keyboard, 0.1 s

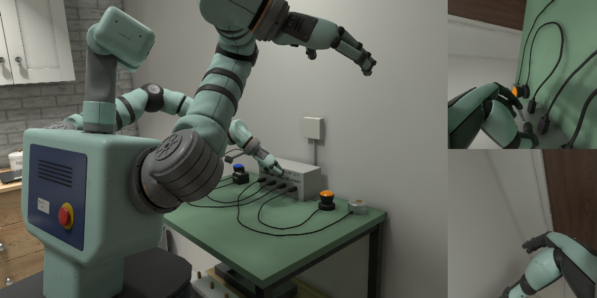R 177 -9 541, 58 51 63, 63 21 -75, 81, tips 13 -10 103, 18 89 104, 3 90 105. L 154 344 1070, 47 82 33, -57 0 82, 15, tips 14 -20 91, 14 -59 92, 5 -37 62. Base. Camera 424, -1 22 98, 100 6 0

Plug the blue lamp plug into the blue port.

L> a13 r11 s10
